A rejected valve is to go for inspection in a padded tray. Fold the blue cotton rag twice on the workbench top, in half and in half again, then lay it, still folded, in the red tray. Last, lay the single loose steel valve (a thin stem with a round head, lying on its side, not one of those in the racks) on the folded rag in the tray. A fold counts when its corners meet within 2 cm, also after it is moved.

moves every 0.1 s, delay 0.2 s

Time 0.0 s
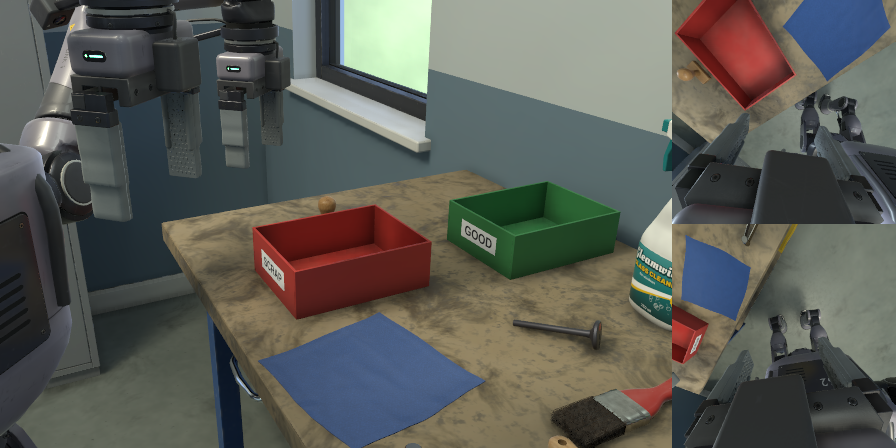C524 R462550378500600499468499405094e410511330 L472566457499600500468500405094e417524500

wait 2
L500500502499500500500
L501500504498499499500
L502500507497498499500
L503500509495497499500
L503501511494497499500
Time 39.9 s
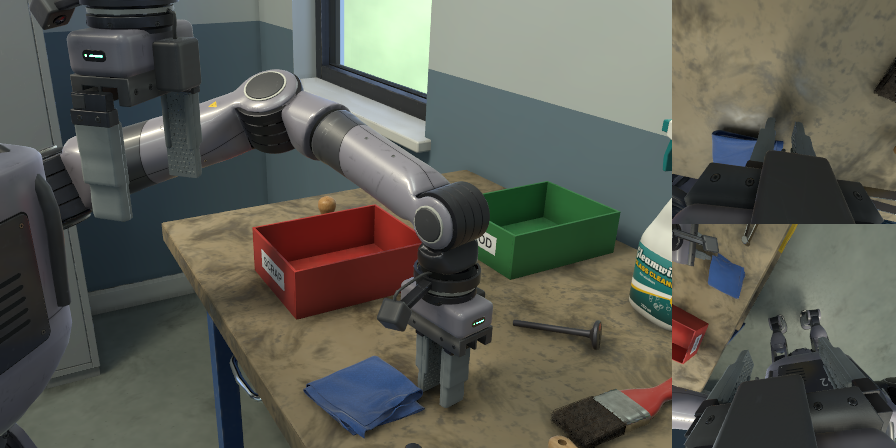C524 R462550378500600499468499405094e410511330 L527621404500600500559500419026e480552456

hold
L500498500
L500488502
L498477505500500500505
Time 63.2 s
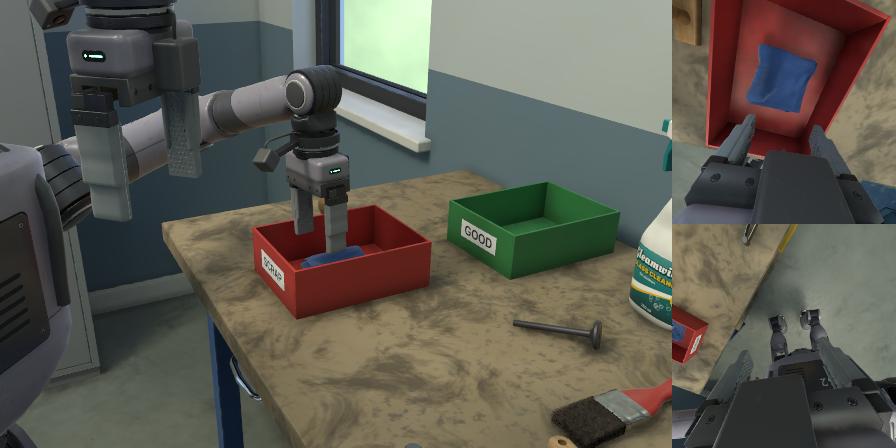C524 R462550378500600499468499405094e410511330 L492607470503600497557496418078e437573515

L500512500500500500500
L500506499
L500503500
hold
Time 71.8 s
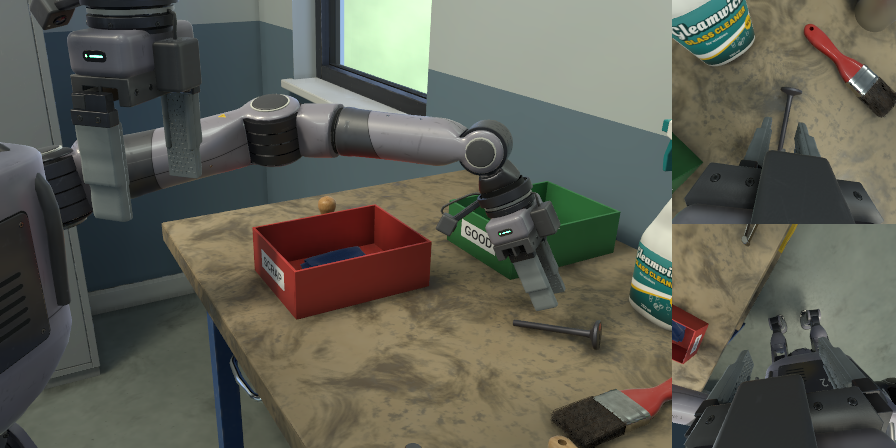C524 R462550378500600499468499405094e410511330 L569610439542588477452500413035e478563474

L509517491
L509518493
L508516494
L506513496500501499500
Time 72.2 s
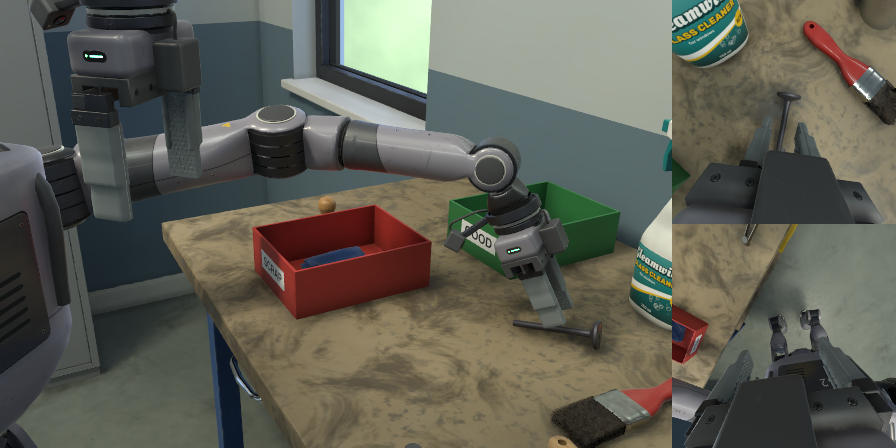C524 R462550378500600499468499405094e410511330 L573617436541588477452500413035e480567468

L503507498
L501502499500500500500
hold
L500500500500500500465
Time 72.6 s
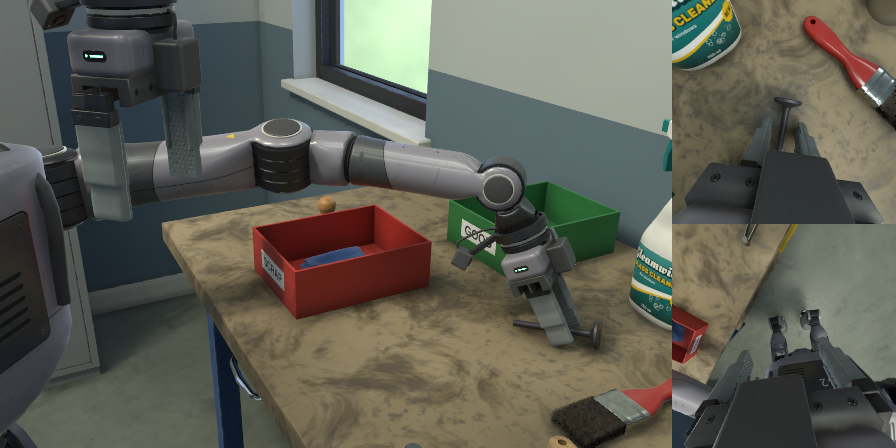C524 R462550378500600499468499405094e410511330 L574621434542588477451500413035e482569465

L500500501
hold
hold
hold
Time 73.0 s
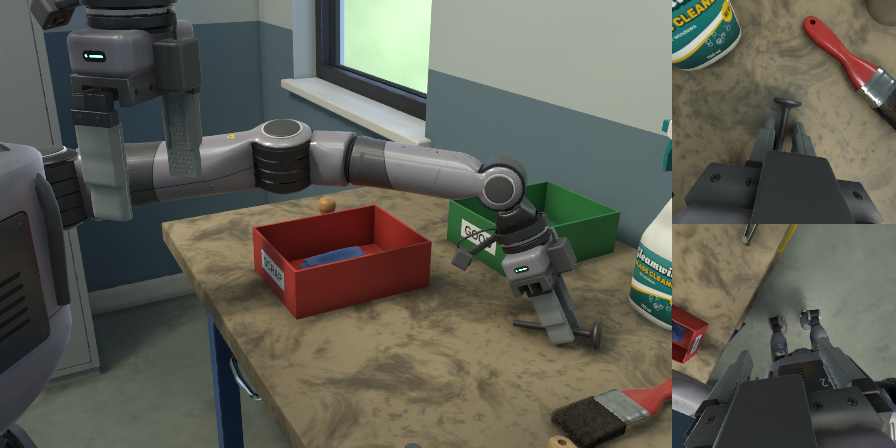C524 R462550378500600499468499405094e410511330 L574621434542588476451500413008e482569465

hold
hold
hold
L499487501
L497473502
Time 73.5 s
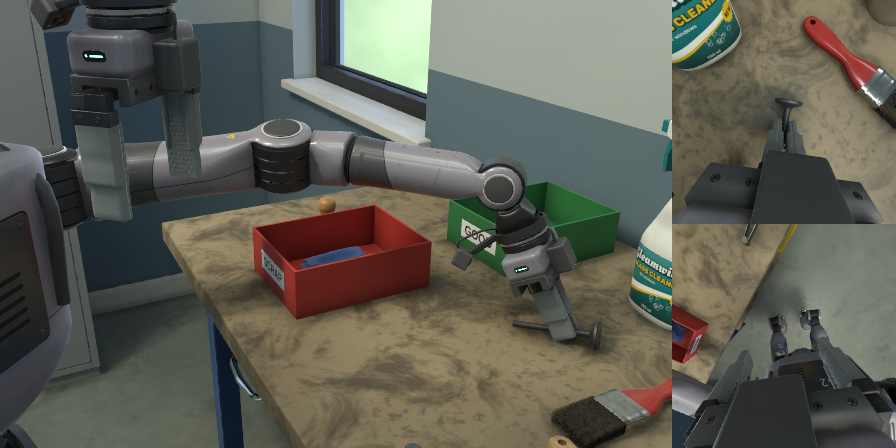C524 R462550378500600499468499405094e410511330 L574621434542588476451500413008e481569465

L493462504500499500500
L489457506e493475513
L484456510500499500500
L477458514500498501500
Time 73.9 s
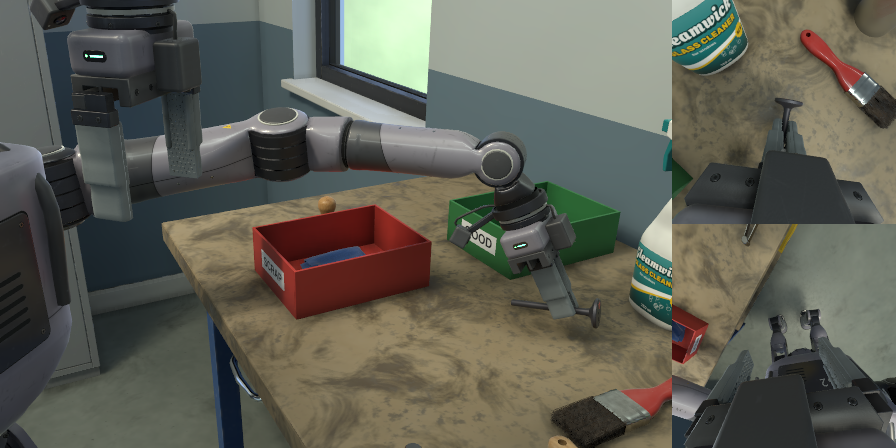C524 R462550378500600499468499405094e410511330 L571606436542588477452500412008e479561469

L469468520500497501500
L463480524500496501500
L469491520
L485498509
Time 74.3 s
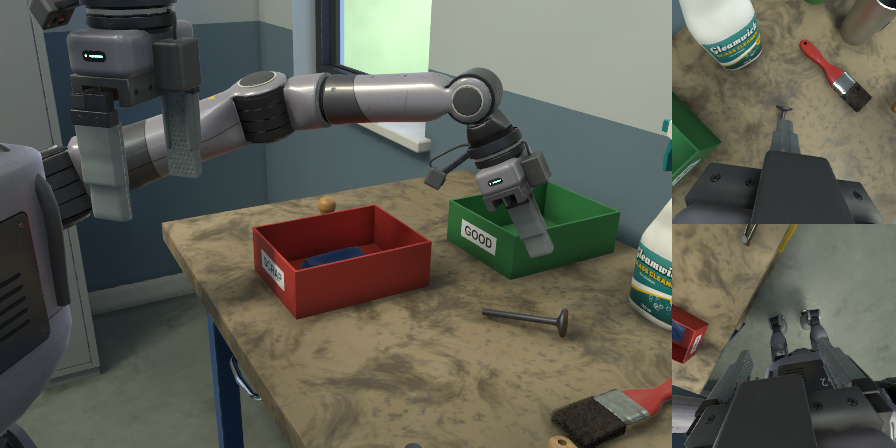C524 R462550377500600500468499405094e410511330 L560592443543588479455501411000e470554485

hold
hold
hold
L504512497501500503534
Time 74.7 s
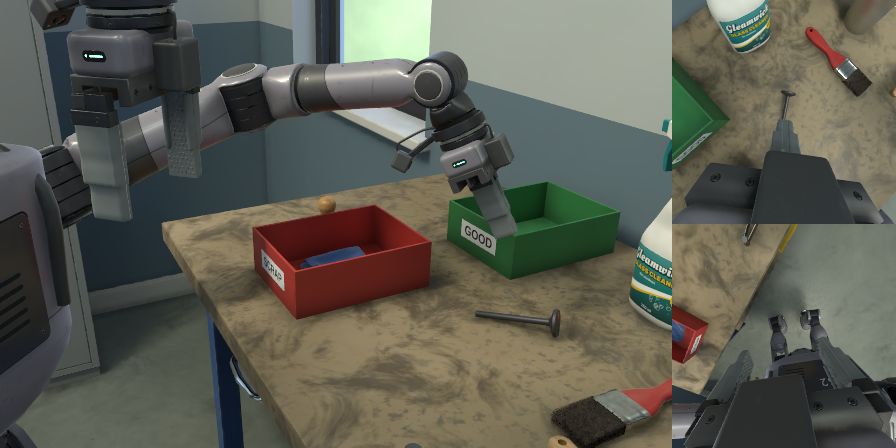C524 R462550377500600499468499405094e410511330 L554590447542588480456500410000e467555489

L509524494503501506500
L513534491504501508500
L514538490504501509500
L512532492504501507500
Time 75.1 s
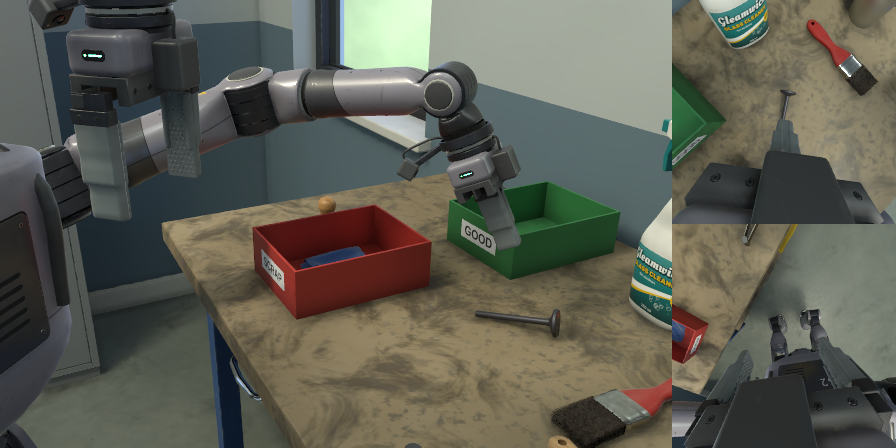C524 R462550377500600499468499405094e410511330 L557597445537591482455500411015e473557482

L508522495503501505500
L504511498
L502505498501500501500
L501502499
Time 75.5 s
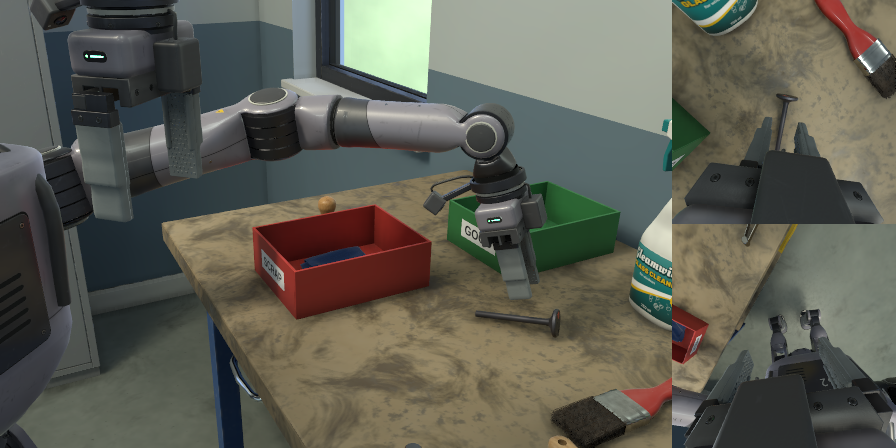C524 R462550378500600499468499405094e410511330 L562610442527595486454500411034e478561472

L501501499
hold
L500500500
hold
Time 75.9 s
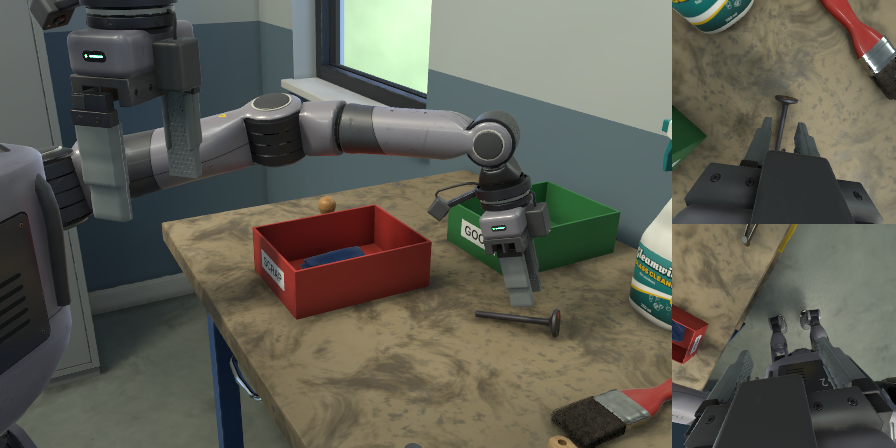C524 R462550378500600499468499405094e410511330 L562611442526596486454500411034e479562470

hold
L503511499
L505521497
L506524496
L505520497
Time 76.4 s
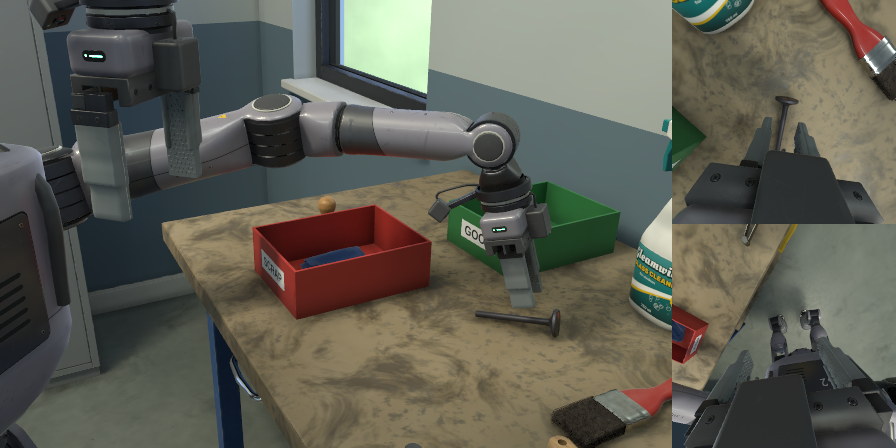C524 R462550378500600499468499405094e410511330 L563616441526596486454500411034e480564469

L503511498
hold
L500500500
L500500500500500500466
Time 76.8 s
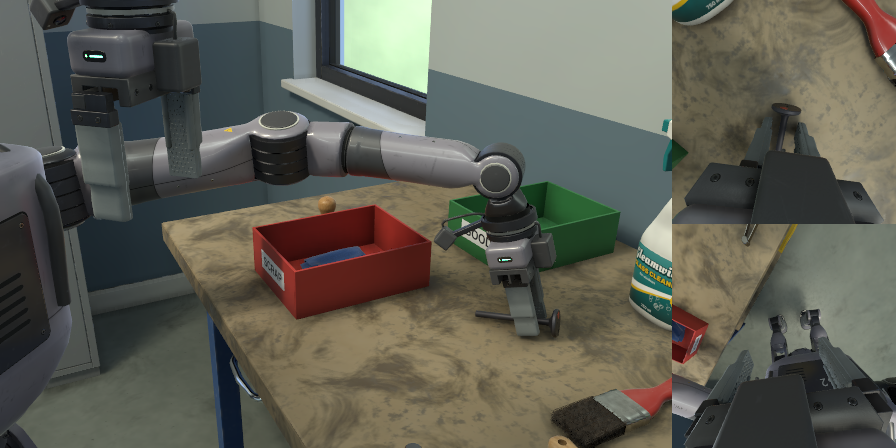C524 R462550378500600499468499405094e410511330 L565621440526596486454500411034e481567467

hold
hold
hold
hold
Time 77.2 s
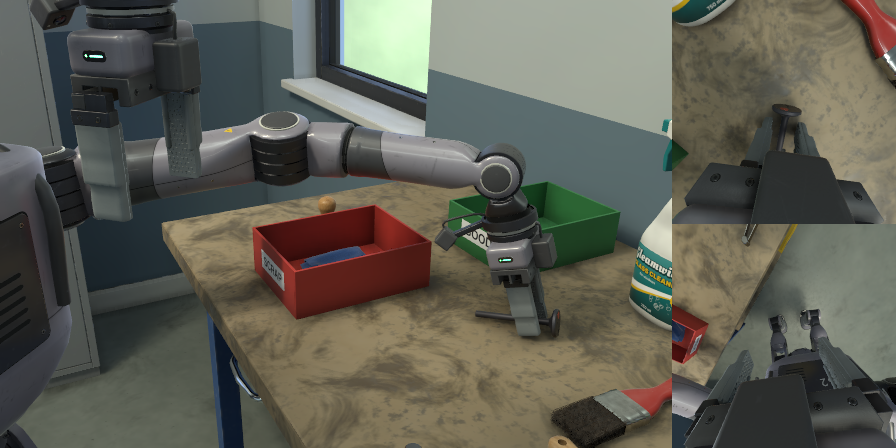C524 R462550378500600499468499405094e410511330 L565621440526595486454500411008e481567467

hold
hold
hold
L499487501e499490500
L497473501
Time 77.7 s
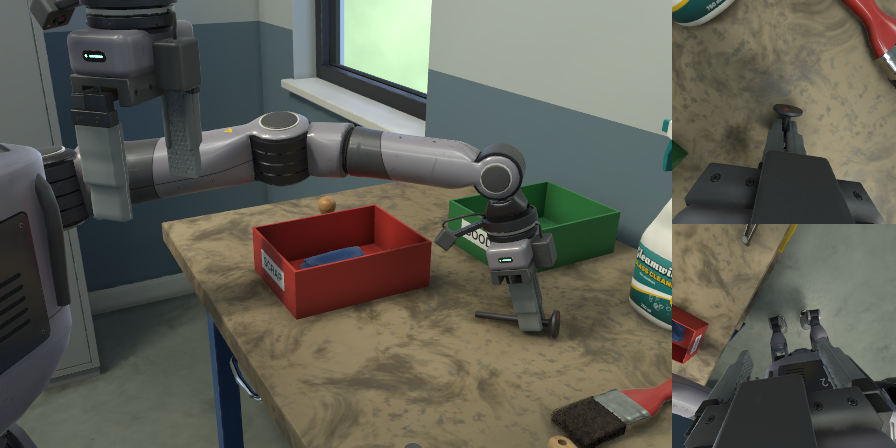C524 R462550378500600499468499405094e410511330 L565621440526595486454500411008e481567467

L495461502
L492457505500499500500
L487455509500498500500
L480457513500498500500
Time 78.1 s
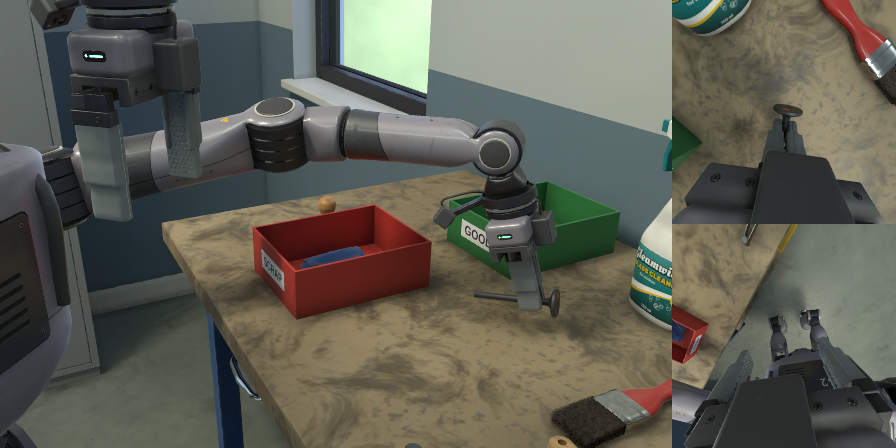C524 R462550377500600499468499405094e410511330 L563608441526595486454500411008e479559469

L470466520500498500500e479482536
L462478525500497501500e473489544
L458490527499496501500e469499547
L457498528499496501500e467507546
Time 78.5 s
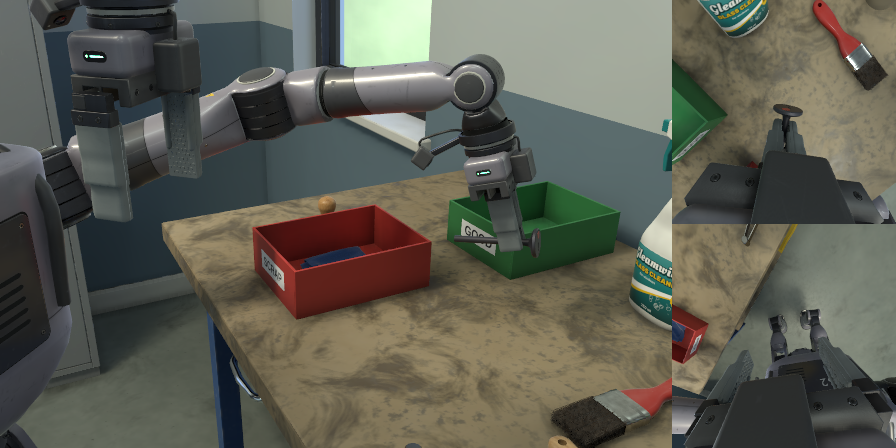C524 R462550377500600500468499405094e410511330 L552592448527595488457501410008e470552484

L456502529500496501500e466513542
L455503529500496501500e467518537
L455503529500497501500e465522534
L456503529500497501500
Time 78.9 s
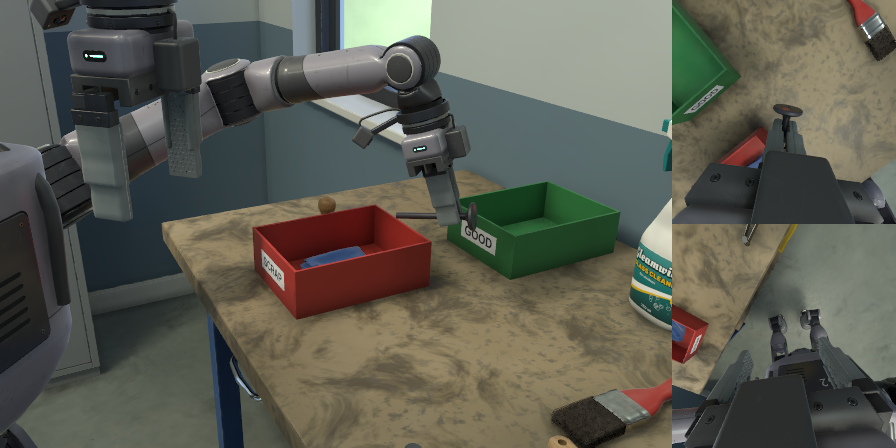C524 R462550378500600499468499405094e410511330 L533590461528595489463500407008e455558503

L457503528500496501500
L459503526500496501500
L468502520
L478501514500499501500
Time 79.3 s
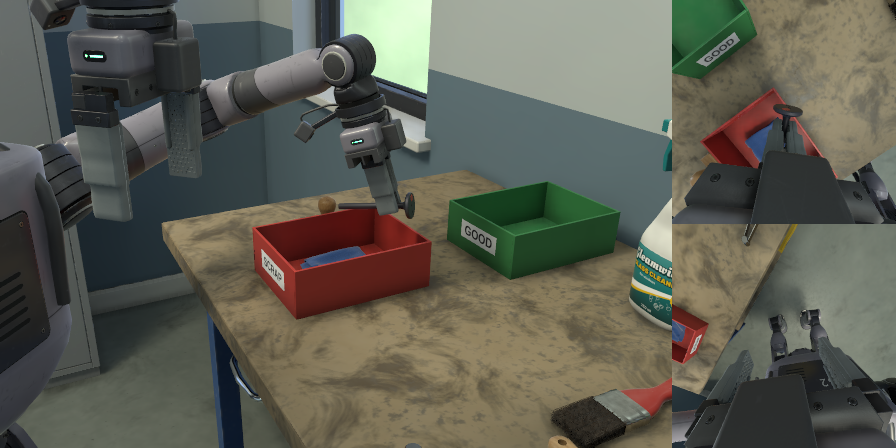C524 R462550378500600499468499405094e410511330 L511592475528595491469500405008e440569514

L489500508500499500500
L495500504
L498500501
L499500501
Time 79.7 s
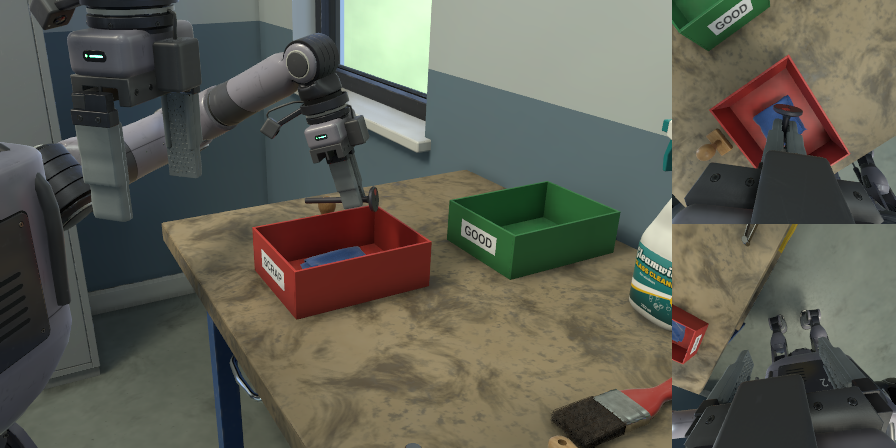C524 R462550378500600499468499405094e410511330 L505592479529595491470500405008e435574516

hold
hold
hold
L500514500
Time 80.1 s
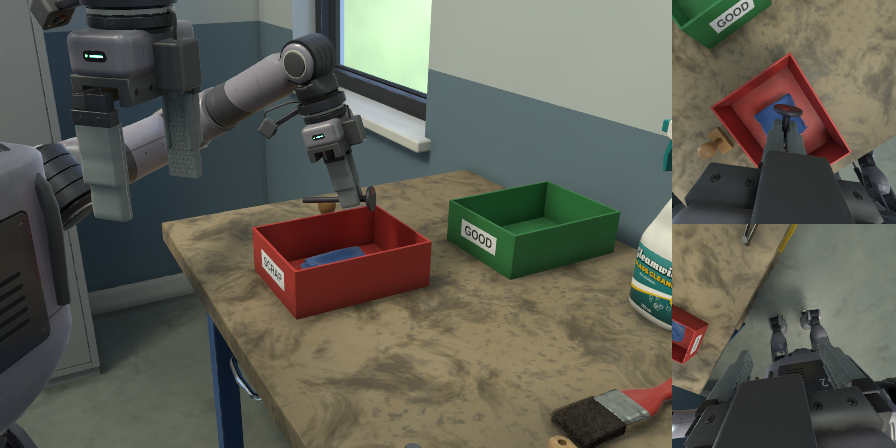C524 R462550378500600499468499405094e410511330 L505592479528595491470500405008e435574516

L499528500
L499537500
L500539500e491514501
L500534500
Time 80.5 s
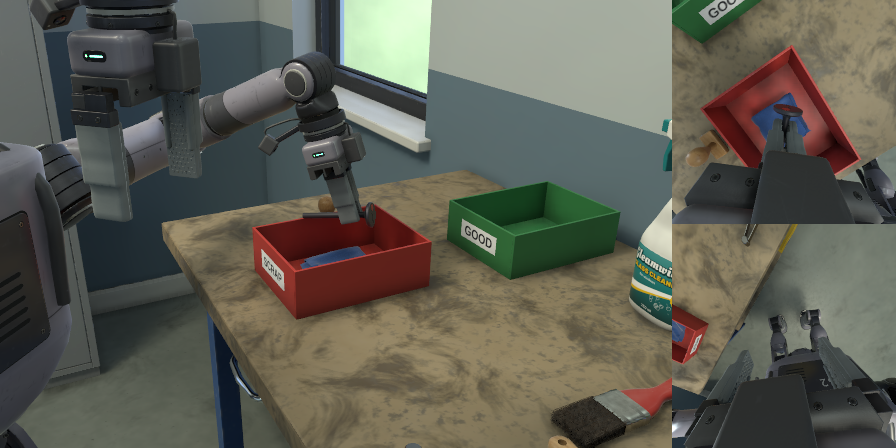C524 R462550378500600499468499405094e410511330 L505603479528595491470500405008e431577517

L500527500
L499522500
L499517500500500500518
L500509501
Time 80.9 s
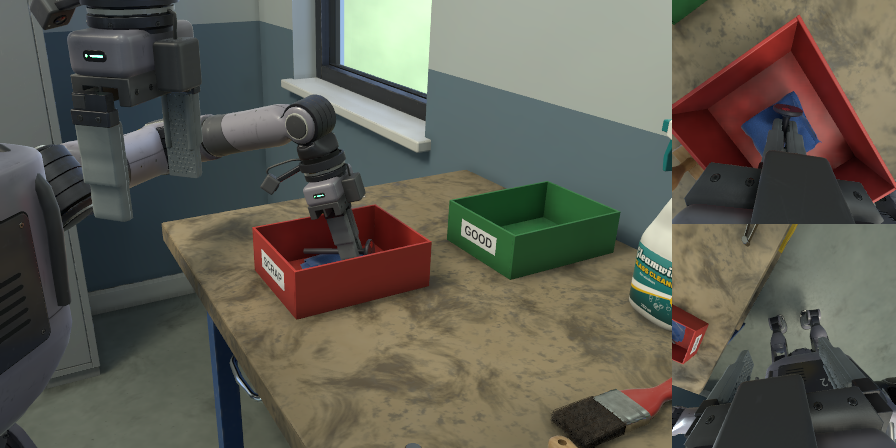C524 R462550378500600499468499405094e410511330 L505616479528595491470500405008e428581518

L500502500
hold
hold
hold
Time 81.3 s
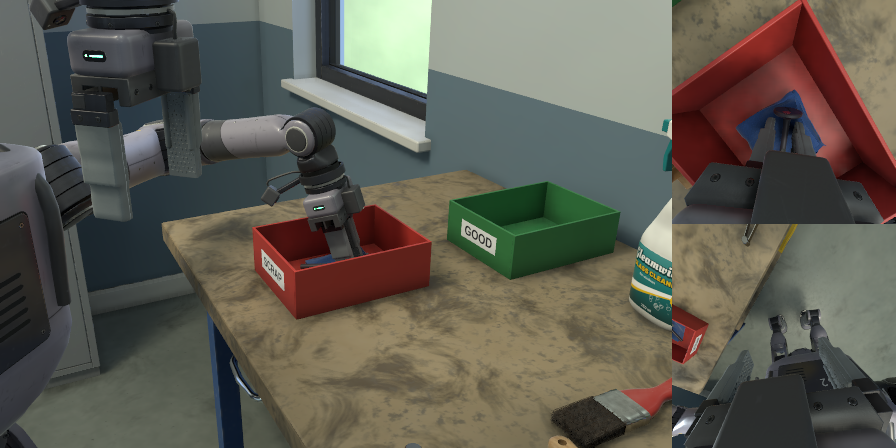C524 R462550378500600499468499405094e410511330 L505618479528595491470500405026e428582518

hold
hold
L499490500
L498479501
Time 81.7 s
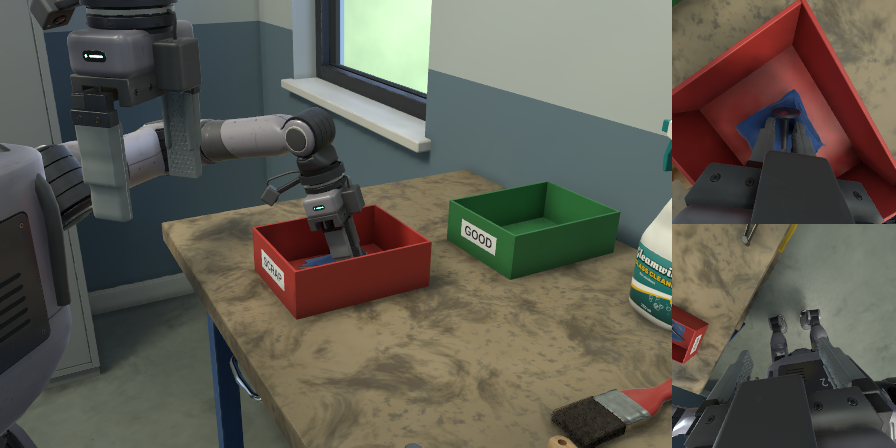C524 R462550378500600499468499405094e410511330 L505618479528595491470500405026e428582518

L498471501
L498467500500500500505
L496464501
L495461501500500501511
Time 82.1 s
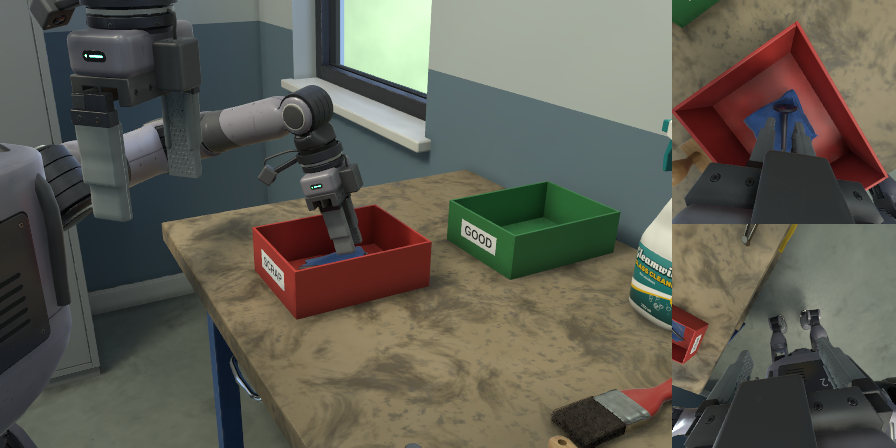C524 R462550378500600499468499405094e410511330 L504606479529595491470500405026e430580518

L494460502
L494463502500500500504
L495471501
L497482501
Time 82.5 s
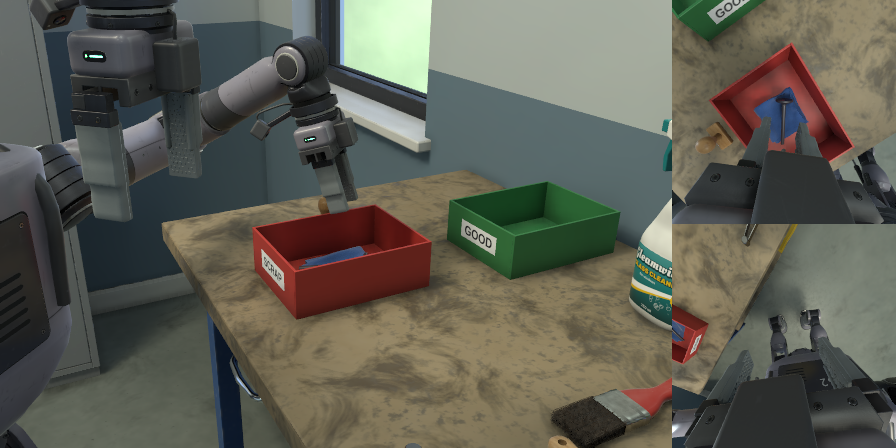C524 R462550378500600499468499405094e410511330 L501589480528596491470500405040e433575517

L499490501
L499495500
L499498500
L500499500
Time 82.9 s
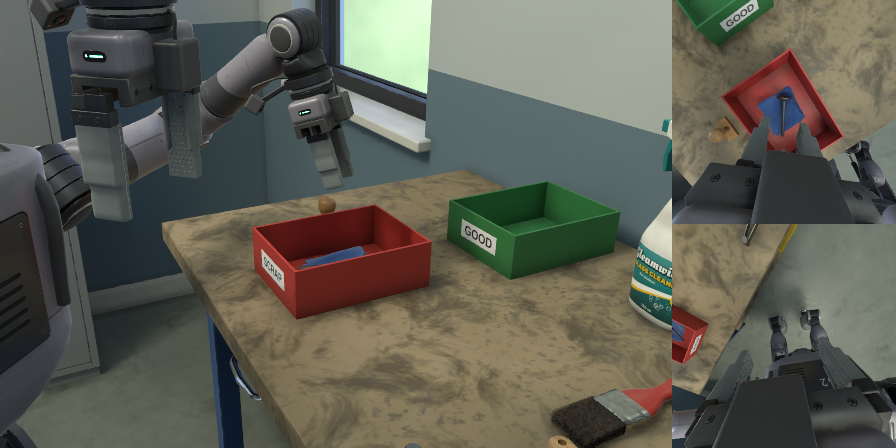C524 R462550378500600499468499405094e410511330 L500584480528596491470500405040e435573516

hold
hold
hold
hold
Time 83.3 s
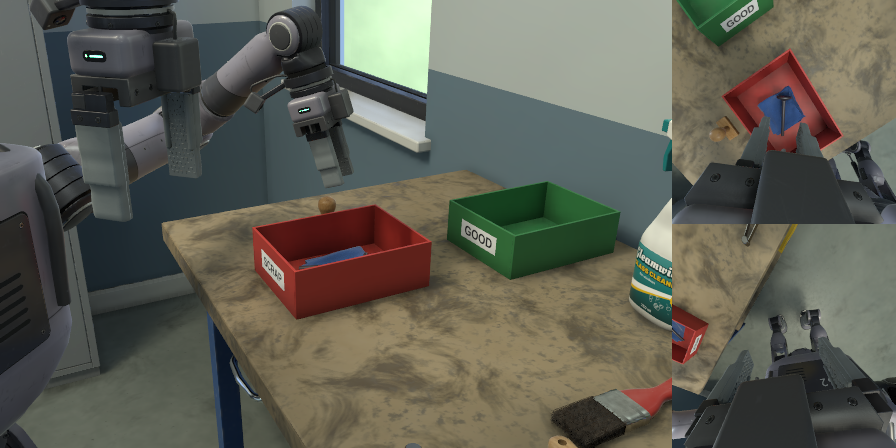C524 R462550378500600499468499405094e410511330 L500583480528596491470500405040e435573516

hold
hold
hold
hold
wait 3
